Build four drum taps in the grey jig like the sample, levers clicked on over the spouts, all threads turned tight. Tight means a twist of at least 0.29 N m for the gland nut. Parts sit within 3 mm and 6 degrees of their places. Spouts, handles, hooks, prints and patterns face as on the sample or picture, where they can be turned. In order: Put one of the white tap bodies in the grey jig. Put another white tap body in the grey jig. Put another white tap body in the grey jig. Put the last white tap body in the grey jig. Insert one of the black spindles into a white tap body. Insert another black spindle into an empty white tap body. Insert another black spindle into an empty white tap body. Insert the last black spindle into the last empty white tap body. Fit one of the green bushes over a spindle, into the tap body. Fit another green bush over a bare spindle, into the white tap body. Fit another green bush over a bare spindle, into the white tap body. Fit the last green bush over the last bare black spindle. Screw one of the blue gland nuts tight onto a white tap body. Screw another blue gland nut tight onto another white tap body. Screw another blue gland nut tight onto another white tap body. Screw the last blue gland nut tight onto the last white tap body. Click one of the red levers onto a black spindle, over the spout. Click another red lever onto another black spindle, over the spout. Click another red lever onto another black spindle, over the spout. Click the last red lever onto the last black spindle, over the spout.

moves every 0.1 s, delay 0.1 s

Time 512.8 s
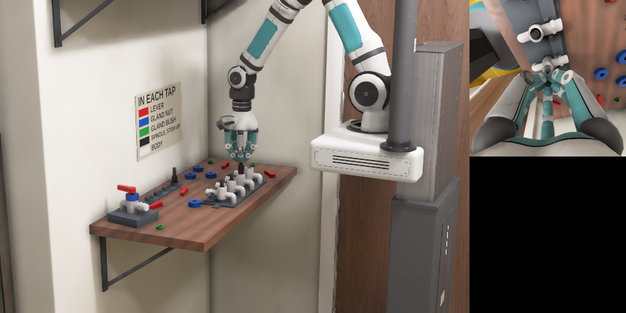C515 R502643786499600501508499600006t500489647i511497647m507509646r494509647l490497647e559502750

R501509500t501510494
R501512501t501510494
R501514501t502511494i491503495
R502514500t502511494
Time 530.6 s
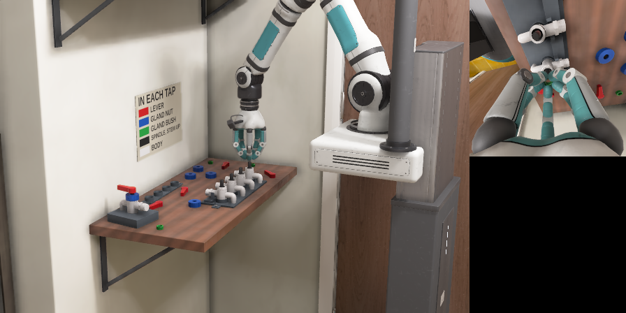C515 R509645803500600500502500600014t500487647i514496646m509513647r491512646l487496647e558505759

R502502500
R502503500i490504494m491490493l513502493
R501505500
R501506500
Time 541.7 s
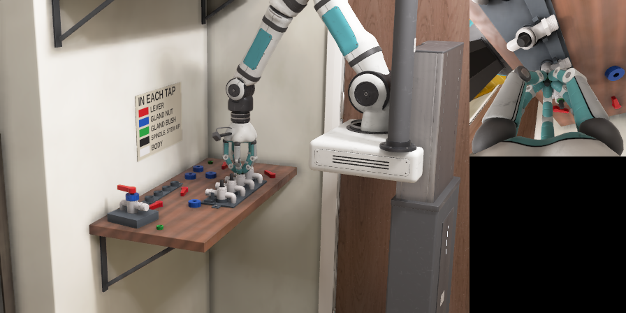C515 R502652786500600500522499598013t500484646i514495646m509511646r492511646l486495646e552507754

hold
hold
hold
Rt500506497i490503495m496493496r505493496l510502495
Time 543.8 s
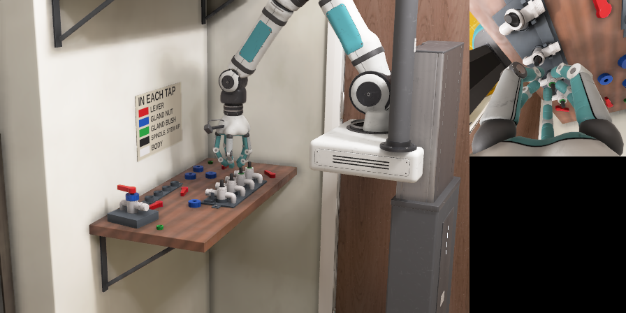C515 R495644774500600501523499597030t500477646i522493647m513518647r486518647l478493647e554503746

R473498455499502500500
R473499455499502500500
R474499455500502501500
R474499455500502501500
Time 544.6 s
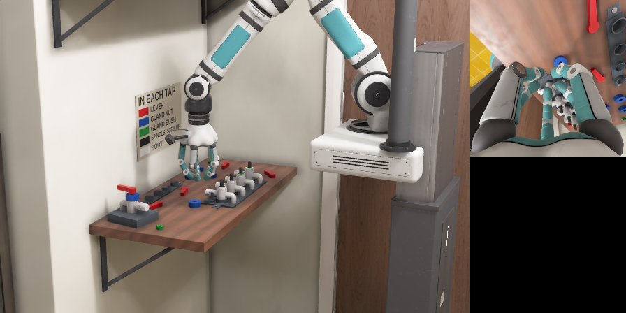C515 R470643735501600501529499596030t500477646i522493647m513518647r486518647l478493647e542508731

R473500455500502501500
R474503456500502500500
R475506457499502500500
R476512461499502501500
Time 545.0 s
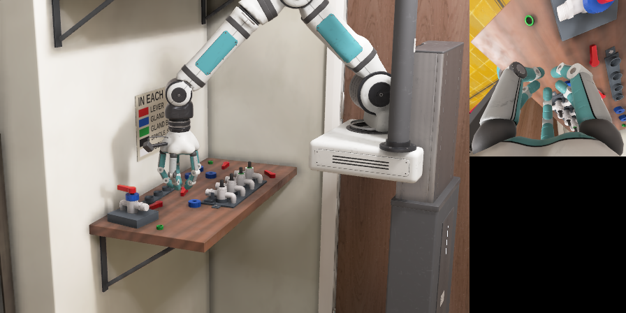C515 R458644715501600501532499595030t500477646i522493647m513518647r486518647l478493647e535514723

R479519465499502501500
R484524473
R489526481500501501500
R495523490
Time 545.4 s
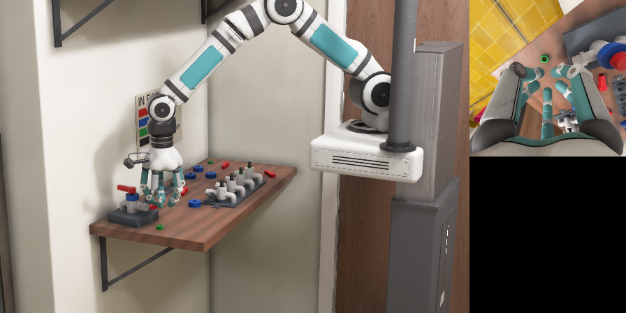C515 R449652700501600501534499594030t500477646i522493647m513518647r486518647l478493647e526524715

R498518495
R500510499
R501505500
hold
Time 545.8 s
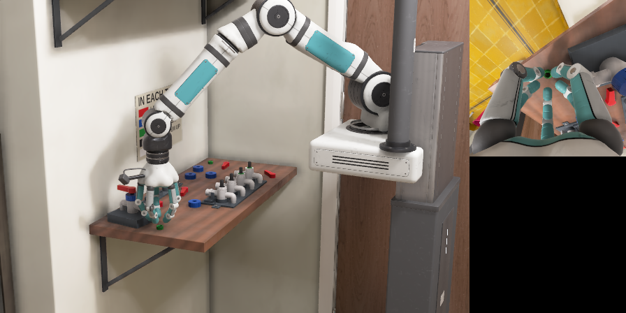C515 R447660697500600501535499594030t500477646i522493647m513518647r486518647l478493647e522530713

hold
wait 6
R502499501
hold
hold
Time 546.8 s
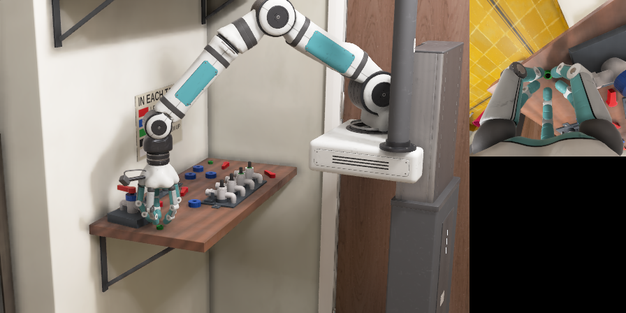C515 R447661697500600501535499594030t500477646i522493647m513518647r486518647l478493647e522530713

hold
R501502500
R501506500
R501508500
R501508501
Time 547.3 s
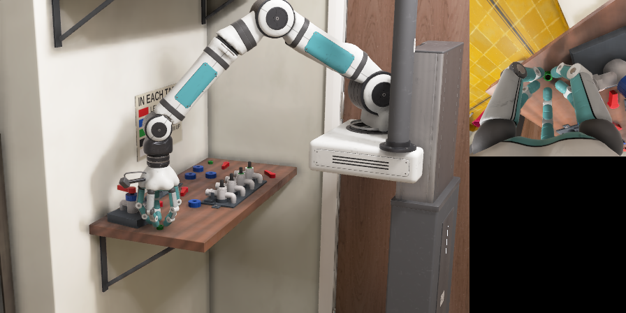C515 R447663697500600501535499594030t500477646i522493647m513518647r486518647l478493647e521531713

R501507501
R501504501
R501501500
hold
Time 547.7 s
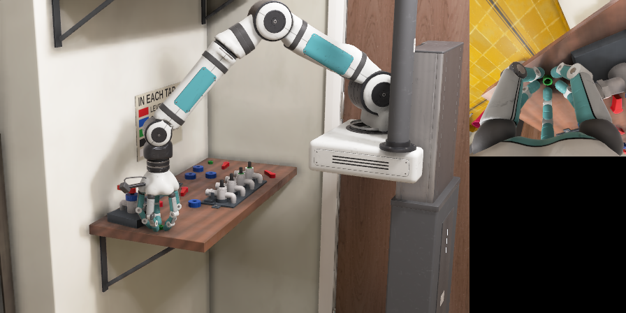C515 R447666697500600501535499594030t500477646i522493647m513518647r486518647l478493647e520533713

hold
R502500500t500501501i498501500m499499500r502498500l502501500
R502501501t500504501i495502500m497496500r503496500l505502500
R501502501r503496500
R501502501t500506500i495502500m497496500r503495500l505502500
Rt500506500i495502500m497496500r503495500l505501500
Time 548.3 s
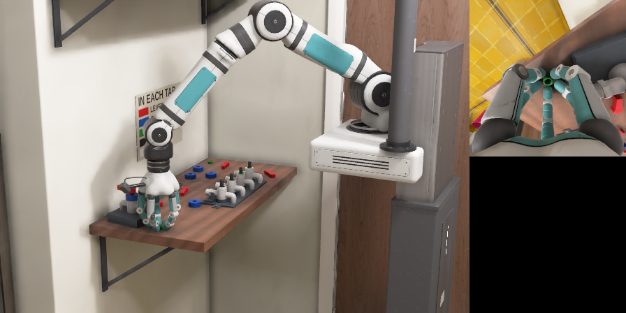C515 R447666697500600501535500594023t500480647i518494647m512516647r489516647l482494647e520533713

Rt500506500i495502500m497496500r503495500l505501500
Rt500506500i494502500m497495500r504495500l505501500
Rt500502498i497501498m498497498r503497498l503501498
Rt500505496i492503495m495494495r506494495l508503495
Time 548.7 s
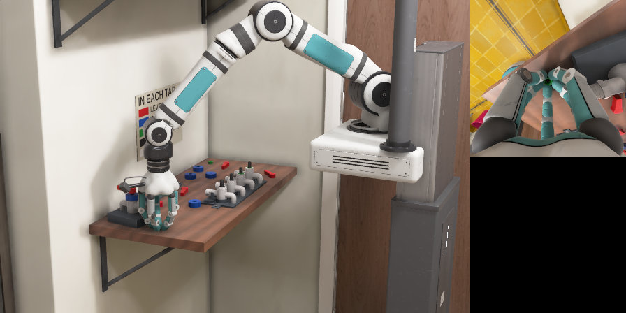C515 R447665697500600501535500594015t500485648i515495648m509513648r490512648l485495648e520533713

Rt500509494i488504492m493490492r508490492l512504492
R502501500i487505492m493490492r508490492l512504492
R502497500m493490493l512504493
R503487502
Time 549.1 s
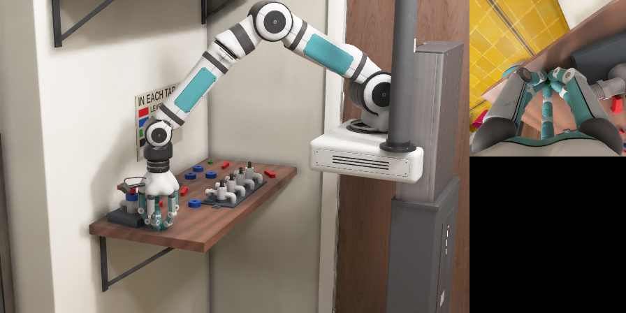C515 R447666697500600501535499594013t500486646i514495647m508512646r491511647l486496646e520533713

R504475504
R507465509m494490494
R511461514
R517463521
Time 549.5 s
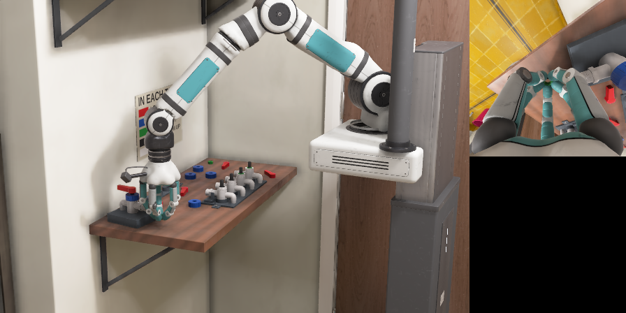C515 R448657699500600501535499594013t500486646i514495647m508512646r491511646l486496646e524527714

R522469528
R527478535
R530486538
R531493540
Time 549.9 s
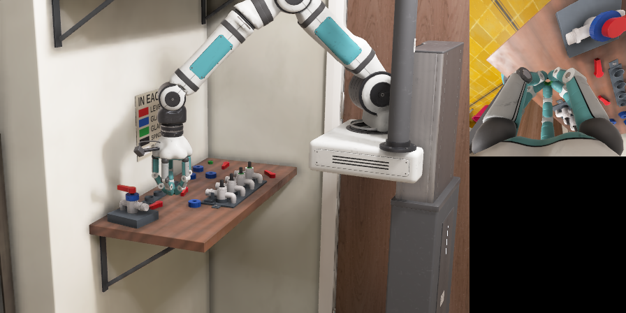C515 R457644710499600501535500594013t500486646i514495647m509512646r492511646l486496646e534515721

R532496541
R532498542
R532499542
R531500541
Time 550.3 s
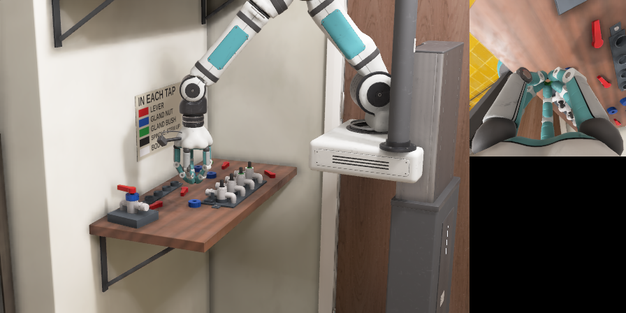C515 R470642728499600500535500594013t500486646i514495647m509512646r492511646l486496646e543508728

R530501538
R527503534
R523504529
R517504521
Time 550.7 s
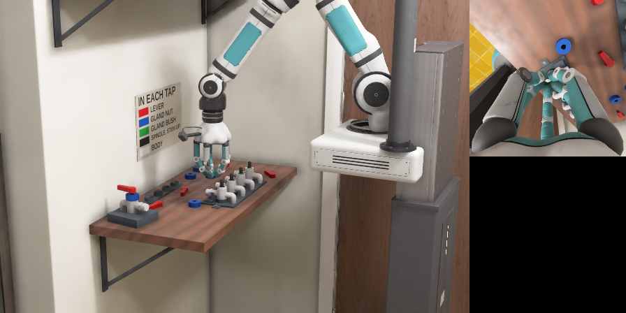C515 R482643744499600500535500594013t500486646i514495647m509512646r492511646l486496646e550504735

R511505514
R507504508
R504502504
hold
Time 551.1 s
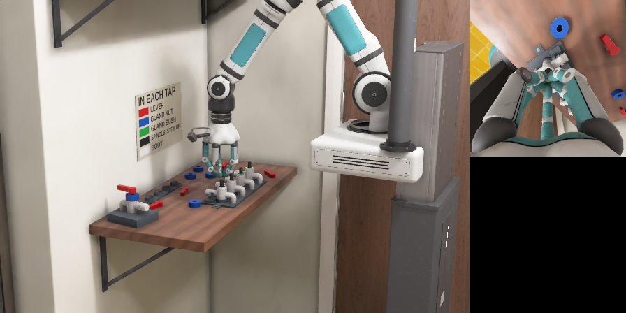C515 R487645751500600500535500594013t500486646i514495647m509512646r492511646l486496646e551504738

hold
Ri488506493r506490494l511504494
hold
hold
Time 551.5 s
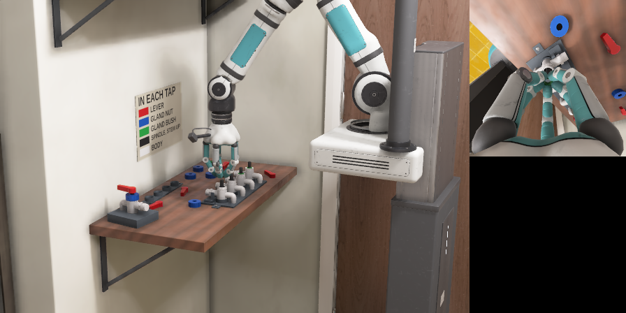C515 R487645751500600501535499594013t500486646i514496647m509512646r491511646l486496646e551504738

R501500501
R501502501
R501504500
R501505500
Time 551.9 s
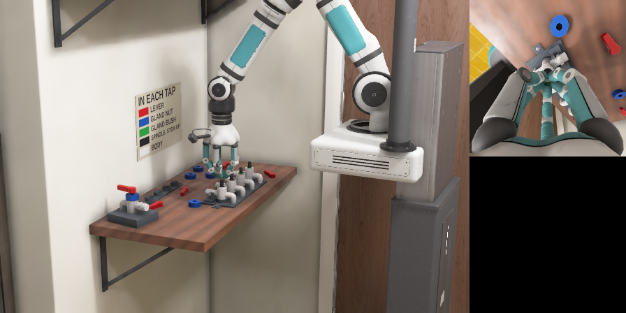C515 R487646751500600501535499594013t500486646i514496647m508512646r491511646l486496646e550504738

R501505500
R502506501m495489494r507490493
R502507501
R502509500
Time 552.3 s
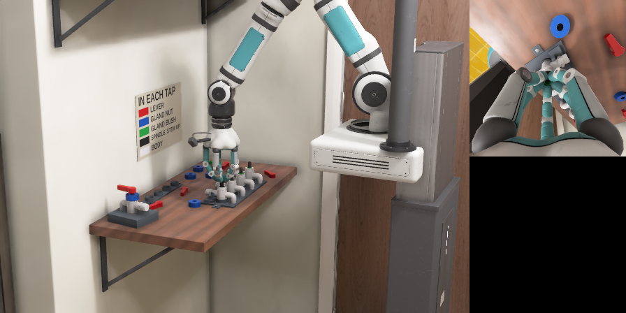C515 R488649751500600501535499594013t500486646i514496647m509512646r491511646l486496646e548505738

R501508500
R501506500
R501503501
R501501501
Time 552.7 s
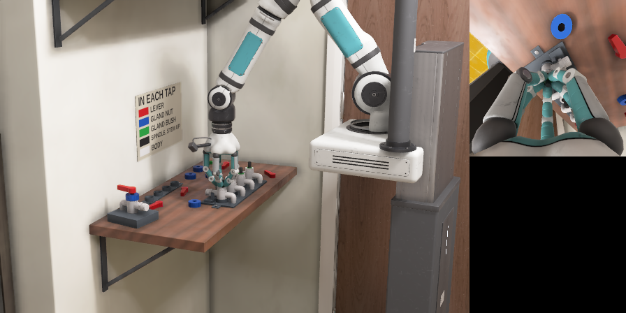C515 R488653751500600501535499594013t500486646i514496647m509512646r491511646l486496646e546507739

hold
hold
R501500500t500506496i490504494m496492495r506493495l509503495
Rt500502499i497501498m499497498r502497498l503501498
Rt500499500i501500500m500501500r499500500l499500500
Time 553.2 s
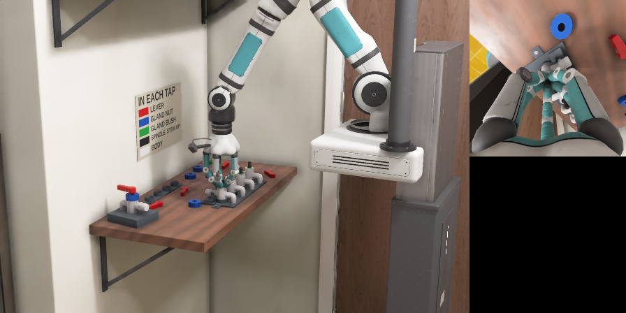C515 R487653751500600501535499594013t500486646i514496647m509512646r491511646l486496646e545507739

Rr499500500
Rt500499500m500501500r499501500l499500500
Ri501500500m501501500r499501500l499500500
Rt500497500i503499500m502502500r498503500l497499500
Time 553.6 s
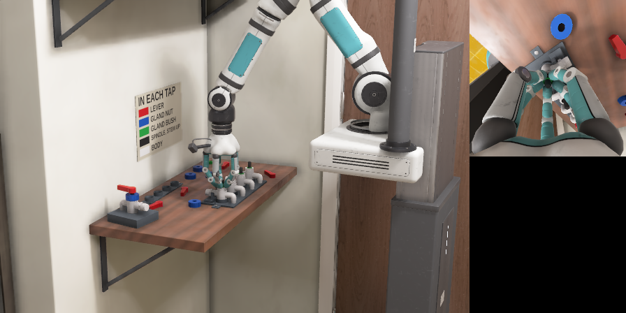C515 R487653751500600501535499594017t500484647i516495647m510514647r490513647l484495647e545507739

Rt500494500i507498500m504504500r496505500l494498500
Ri505498500m503504500r497505500l495498500
hold
hold
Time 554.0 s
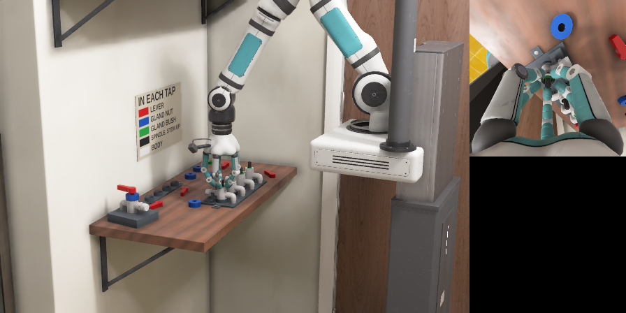C515 R487653751500600501535499594027t500478647i521493647m513517646r487517646l480494646e545507739

R501497500
R501491503
R501483508
R501479519
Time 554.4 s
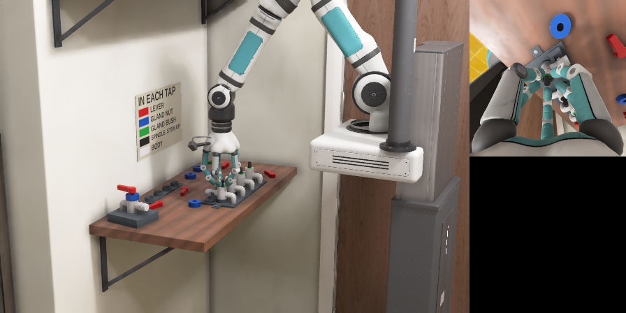C515 R487651752500600501535499594029t500478647i521493647m513518647r487518646l479493647e546506739

R499480532500499500500
R499485544500497499500
R498490551500497500500
R498495555500497500500
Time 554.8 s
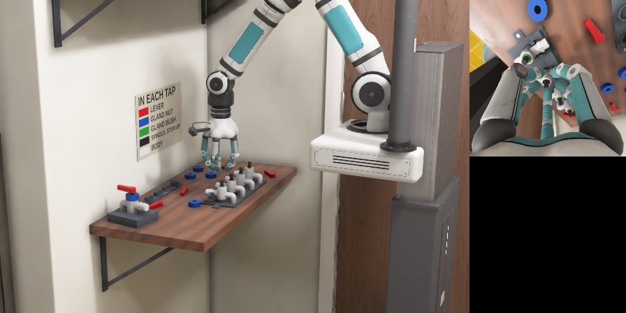C515 R487643767500600500532499595029t500478647i521493647m513518647r486518646l479493647e551505743

R498498556500496500500
R499499556500496500500
R499499556501496500500
R498499556501496500500
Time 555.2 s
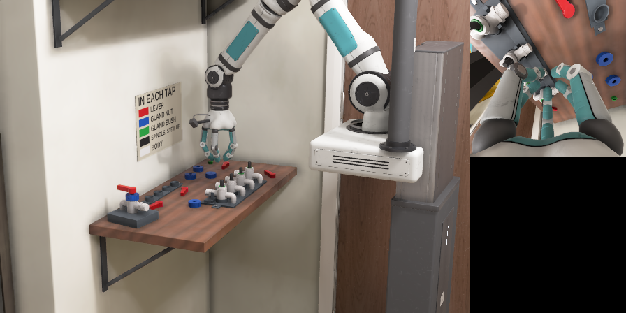C515 R485643791500600500527500596029t500478647i521493647m513518647r487518646l479493647e549508753

R498499556501496500500
R498499557501496500500
R498499556500496500500
R498499556500496500500
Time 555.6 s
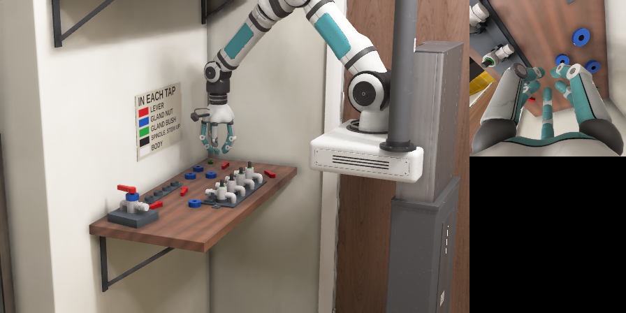C515 R484643816500600500521500598029t500478647i521493647m513518647r487518646l479493647e546515765

R498499556501496500500
R498500555501495501500
R498502554501496501500
R498507552501496500500
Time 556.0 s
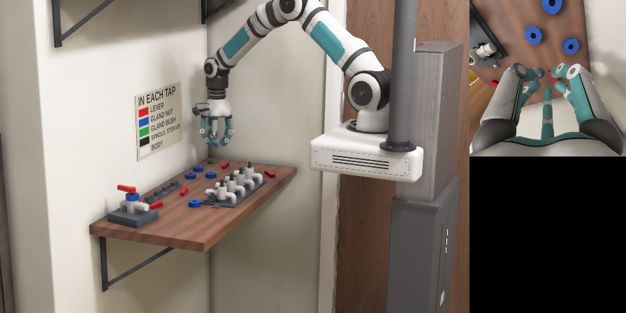C515 R483643840500600500514500599029t500478647i521493647m513518647r487518646l479493647e544525777

R498514549500497500500
R498521541500497500500
R499525531
R500525520501498501500
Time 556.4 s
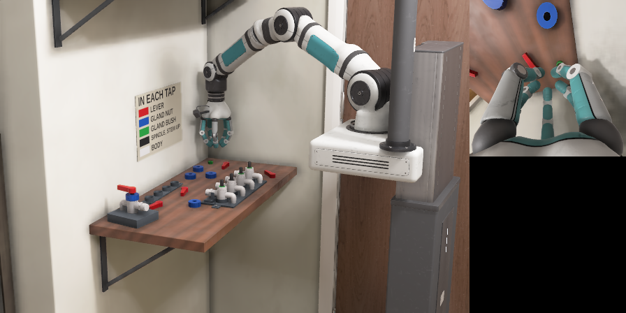C515 R481650860501600499510501600029t500478647i521493647m513518647r487518646l479493647e541541789

R500521511
R500514505501499500500
R500508501
R500503499
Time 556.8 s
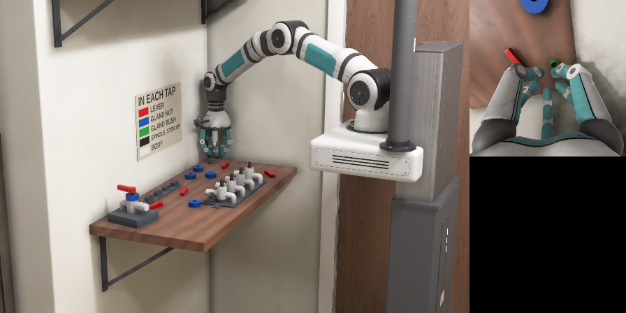C515 R481658865500600500508500600029t500478647i521493647m513518647r487518646l479493647e540551793

R501500499
hold
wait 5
R500499498
hold
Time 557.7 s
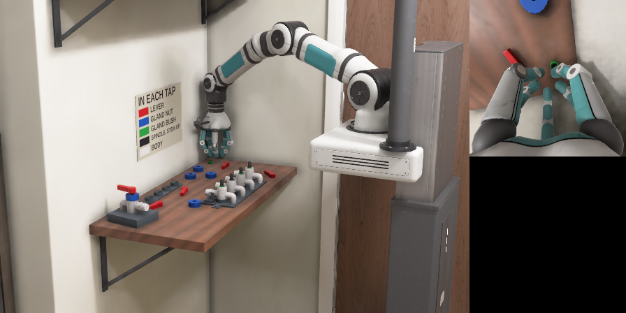C515 R481659865500600500508500600029t500478647i521493647m513518647r487518646l479493647e539552793

hold
hold
R501504499
R501508499
R501510499
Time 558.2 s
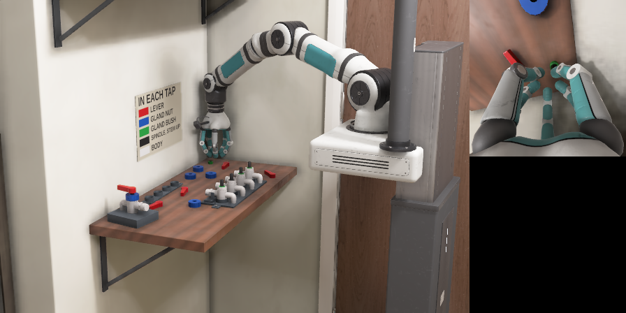C515 R481660864500600500508500600029t500478647i521493647m513518647r487518646l479493647e539552793

R500508499
R501505499
R501503499
hold
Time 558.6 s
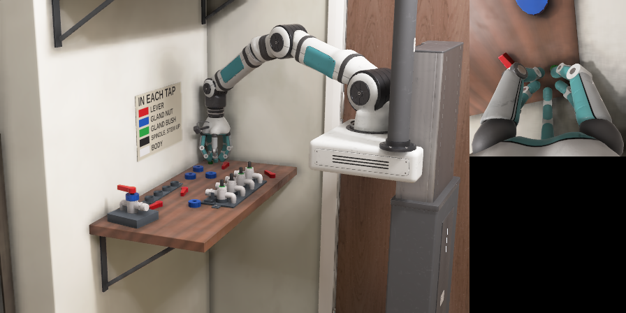C515 R481664864500600500508500600029t500478647i521493647m513518647r487518646l479493647e539554794

R502500500
R505499501
R508499501
R510499501
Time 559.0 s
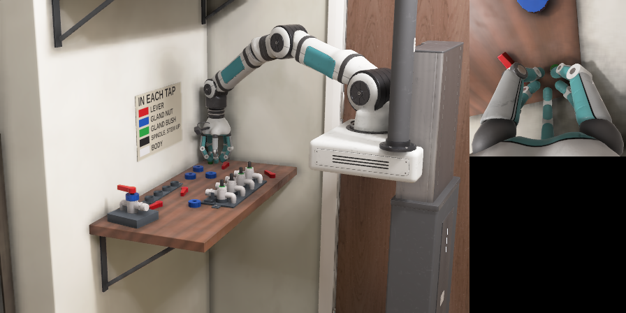C515 R482664864500600500508500600029t500478647i521493647m513518647r487518646l479493647e539554794

R510499501
hold
R502498500
R501496499i501500500
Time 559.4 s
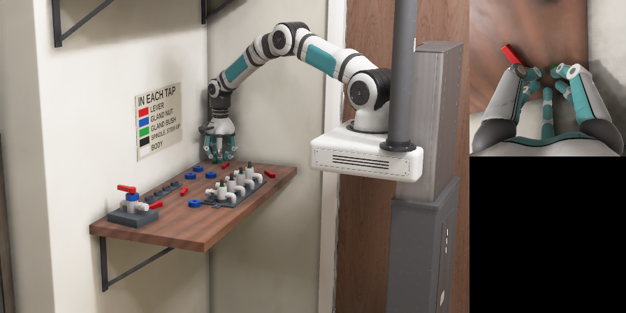C515 R485664865500600500508500600029t500478647i521493647m513518647r487518646l479493647e541552795

R501493499
R501491499
R500492499
R496494498
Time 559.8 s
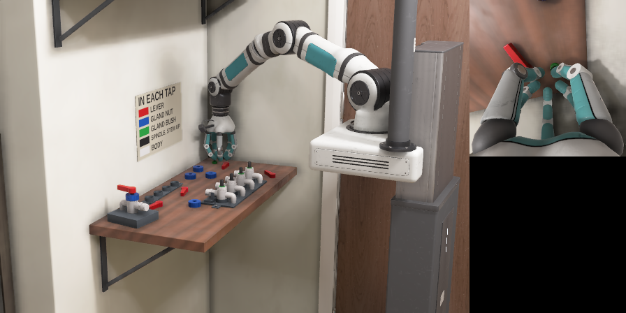C515 R485662865500600500508500600029t500478647i522493647m513518647r487518646l479493647e541551794

R493496498
R491498497
R490499496
R491499497
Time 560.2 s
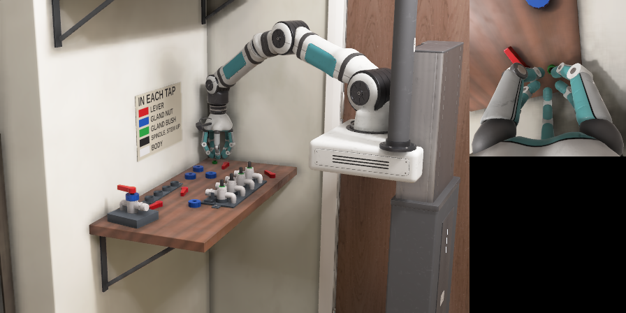C515 R482661864500600500508500600029t500478647i522493647m513518647r487518646l479493647e540552794

R495499498
R498499499
hold
hold
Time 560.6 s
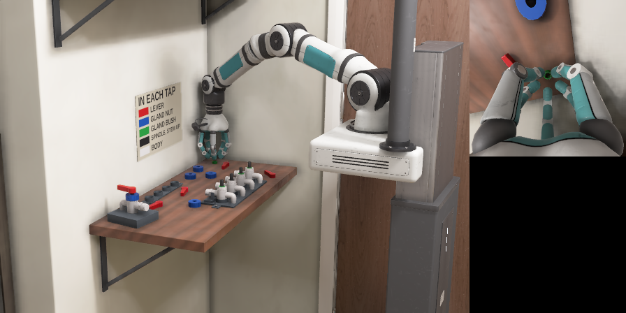C515 R480661864500600500508500600029t500478647i522493647m513518647r487518646l479493647e538553793

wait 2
R501502499
R501506499
R501508499
R500508499
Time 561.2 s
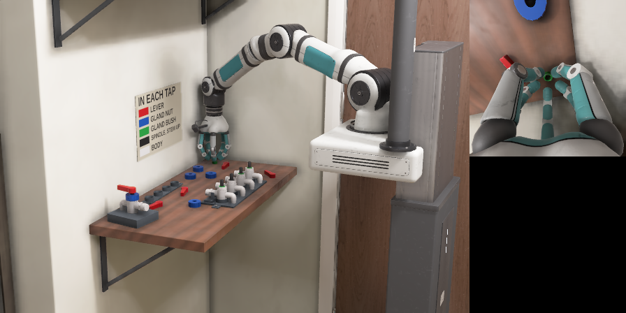C515 R480663863500600500508500600029t500478647i522493647m513518647r487518646l479493647e538554793

R500507499
R501505499
hold
hold
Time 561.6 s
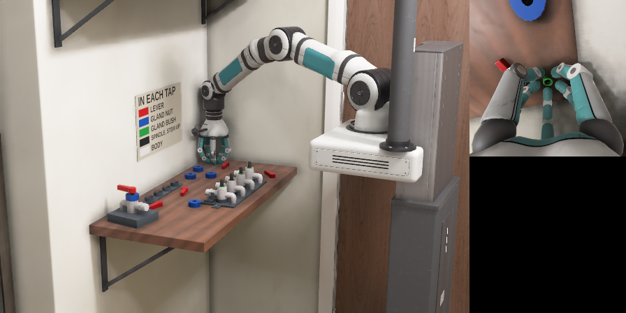C515 R479666863500600500508500600029t500478647i522493647m513518647r487518646l479493647e538556794

Ri499500500
hold
Rt500502500i498500500m499499500r501499500l502501500
R501500500t500505500i495502500m497496500r503496500l505502500
R501502500t500505500
R501502499t500505500i495502500m497496500r503496500l505502500
Rt500505500i495502500m497496500r503496500l505501500
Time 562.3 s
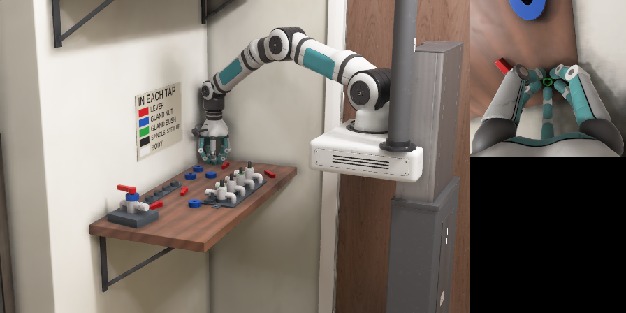C515 R479666864500600500508500600022t500482647i518494647m511516647r488516647l482494647e538556794

Rt500505500i495501500m497496500r503496500l505501500
Rt500505500i495501500m497496500r503496500l505501500
Rt500502499i496501498m498497498r503497498l504501498
Rt500505496i492503495m495493495r505493495l508503495
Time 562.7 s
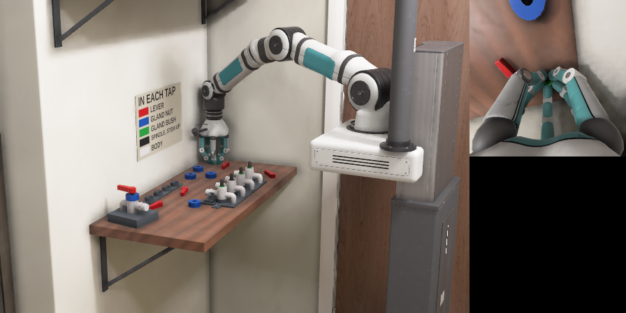C515 R479665863500600500508500600015t500485648i515495648m509513648r490513648l486495648e538556794

Rt500509494i488504492m492489492r508490492l512504492
R501502499i488504492
R501500499
R501497499
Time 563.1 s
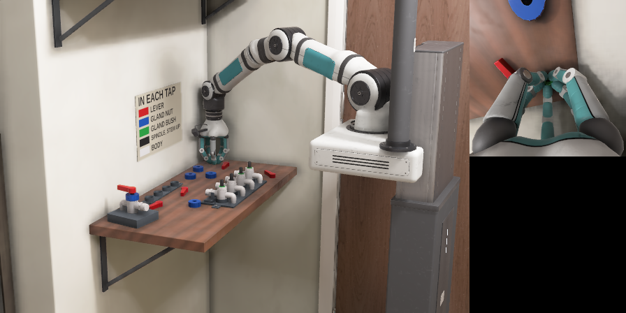C515 R479666864500600500508500600013t500486646i514496646m509512646r491512646l487496646e538556794

R502486497
R502473494
R502463488
R503460480
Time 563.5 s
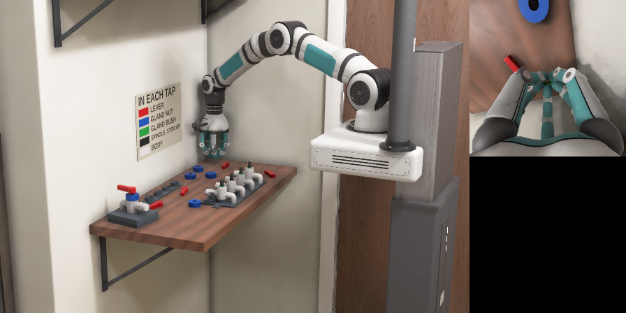C515 R480658862500600500508500600013t500486646i514496646m509512647r491512646l487496646e539551793

R505462471
R507469462
R508479455
R508487450
